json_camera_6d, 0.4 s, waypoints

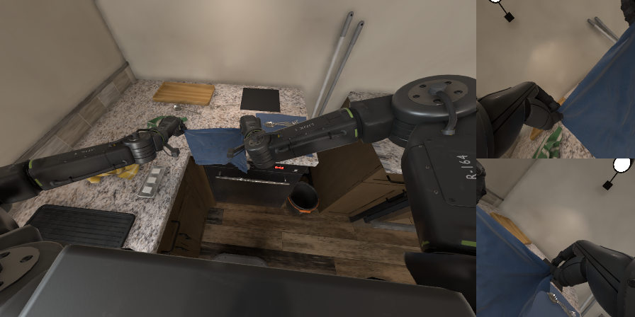R 21 -102 577, -8 7 99, -12 -99 6, 0, tips 15 46 99, 19 51 107, 3 40 103, -10 40 103, -24 42 92. L -211 -108 611, 13 7 99, -21 98 -4, 0, tips 14 -38 103, 19 -46 107, 5 -41 104, -11 -38 103, -23 -39 92. Base. Head 6 54. Camera 1542, 0 -58 -81
{"right": {"position": [0.021, -0.102, 0.577], "rotation": [-0.989, 0.115, -0.088, -0.120, -0.991, 0.056], "gripper": 0.000, "thumb": [0.015, 0.046, 0.099], "index": [0.019, 0.051, 0.107], "middle": [0.003, 0.040, 0.103], "ring": [-0.010, 0.040, 0.103], "little": [-0.024, 0.042, 0.092]}, "left": {"position": [-0.211, -0.108, 0.611], "rotation": [0.969, 0.200, -0.146, -0.208, 0.977, -0.045], "gripper": 0.000, "thumb": [0.014, -0.038, 0.103], "index": [0.019, -0.046, 0.107], "middle": [0.005, -0.041, 0.104], "ring": [-0.011, -0.038, 0.103], "little": [-0.023, -0.039, 0.092]}, "base": [0.000, 0.000, 0.000], "head": [0.100, 0.948]}

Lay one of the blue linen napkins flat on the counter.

{"right": {"position": [0.021, -0.026, 0.684], "rotation": [-0.989, 0.117, -0.085, -0.135, -0.956, 0.259], "gripper": 0.000, "thumb": [0.017, 0.065, 0.086], "index": [0.016, 0.027, 0.096], "middle": [0.004, 0.036, 0.100], "ring": [-0.010, 0.040, 0.103], "little": [-0.024, 0.042, 0.092]}, "left": {"position": [-0.211, -0.027, 0.715], "rotation": [0.968, 0.203, -0.146, -0.235, 0.939, -0.250], "gripper": 0.000, "thumb": [0.018, -0.067, 0.084], "index": [0.015, -0.021, 0.095], "middle": [0.004, -0.034, 0.100], "ring": [-0.011, -0.038, 0.103], "little": [-0.023, -0.039, 0.092]}, "base": [0.000, 0.000, 0.000], "head": [0.100, 0.948]}
